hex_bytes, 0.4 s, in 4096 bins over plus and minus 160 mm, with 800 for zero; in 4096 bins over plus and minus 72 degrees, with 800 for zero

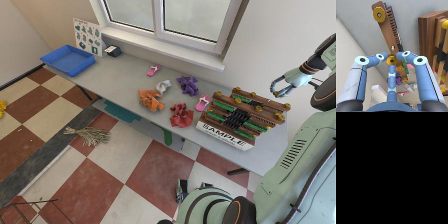R 596 474 435, -4 100 5, -98 -3 -21, 23, tips 0 -19 146, 17 9 146, -17 10 146. Base. Camera 774, 0 84 55, 100 0 0

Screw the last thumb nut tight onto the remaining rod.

7F1808802800800800F23800800800800800800800800800800800800
